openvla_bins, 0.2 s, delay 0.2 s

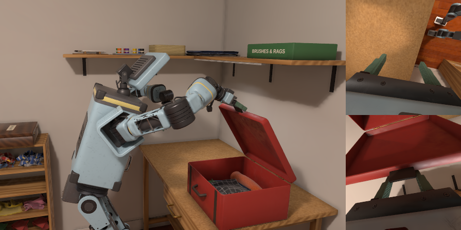R 325 -37 1442, 81 45 38, -32 -20 93, 60. L -16 81 1917, 12 96 24, -95 18 -24, 88. Base. Camera 767, 2 -98 -21

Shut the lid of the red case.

138 129 126 128 128 128 132 128 128 128 128 128 128 205 120 134 128
